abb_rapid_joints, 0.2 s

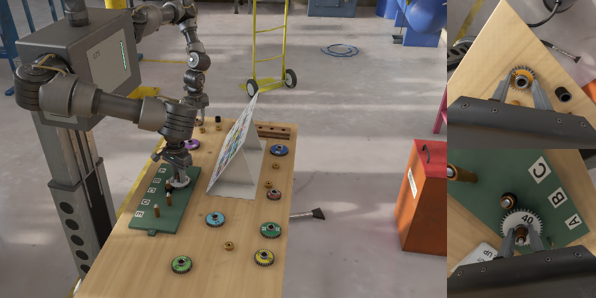R joints 74 -14 -118 99 -68 -19 136, 305 45 42, 0 0 -100, -92 38 0, 26. L joints 63 84 -123 119 -35 -28 59, 208 496 25, 0 0 -100, 80 60 0, 43. Torso joints 924. Base. Camera 844 -1042 988, -26 78 -56, 95 30 -2
T_ROB_R: MoveAbsJ [73.8,-13.7,-118.3,99.3,-68.3,-19.4,135.6], vmax, fine, tool0;
T_ROB_R: g_MoveTo 26.4;
T_ROB_L: MoveAbsJ [63.2,84.1,-122.8,119.3,-35.0,-27.7,58.6], vmax, fine, tool0;
T_ROB_L: g_MoveTo 43.4;
Set_torso [924.1];
Set_base [0.0,0.0,0.0];

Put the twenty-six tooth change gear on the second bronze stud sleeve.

T_ROB_R: MoveAbsJ [73.8,-13.8,-118.3,99.1,-68.4,-19.4,135.6], vmax, fine, tool0;
T_ROB_R: g_MoveTo 39.4;
T_ROB_L: MoveAbsJ [63.1,84.0,-122.8,119.2,-35.0,-27.5,58.5], vmax, fine, tool0;
T_ROB_L: g_MoveTo 3.3;
